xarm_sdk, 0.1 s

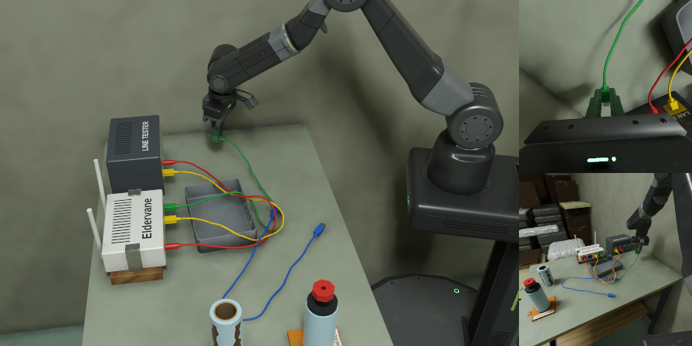R 687 -47 82, 15 -3 -99, 20 98 0, 14. Base. Camera 345 1195 939, 14 -78 -61, -98 -18 0
arm.set_servo_cartesian([687.5, -47.0, 81.6, 179.8, 8.8, 168.7])
arm.set_gripper_position(107)
base.move(0.0, 0.0, 0.0)

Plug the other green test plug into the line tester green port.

arm.set_servo_cartesian([731.8, -48.4, 79.5, 180.0, 9.3, 185.0])
arm.set_gripper_position(0)
base.move(-0.1, 0.0, 0.0)
